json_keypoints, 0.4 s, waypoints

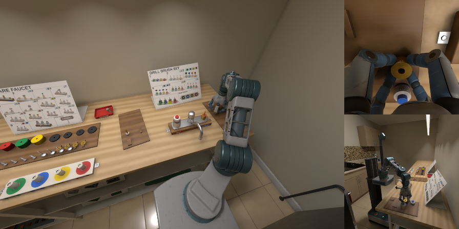R 550 -369 29, 0 0 -100, 69 72 0, 34, tips 0 -27 156, 27 0 157, 0 26 157, -26 0 157. Base. Head -16 47. Camera 17 141 683, 65 -19 -73, -28 -96 0
{"arm": {"points": [550.4, -369.2, 149.0, 531.7, -388.5, 29.0, 569.0, -349.9, 29.0], "thumb": [0.0, -26.9, 156.2], "index": [26.5, 0.0, 156.6], "middle": [0.0, 25.9, 157.2], "ring": [-26.2, 0.0, 157.2]}, "base": [0.0, 0.0, 0.000], "head": [-0.279, 0.821]}

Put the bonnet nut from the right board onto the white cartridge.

{"arm": {"points": [549.2, -366.6, 206.7, 537.3, -381.8, 86.7, 561.6, -351.6, 86.7], "thumb": [0.0, -7.8, 147.2], "index": [-1.6, 0.0, 141.1], "middle": [0.0, -4.7, 139.7], "ring": [4.3, 0.0, 139.7]}, "head": [-0.277, 0.820]}
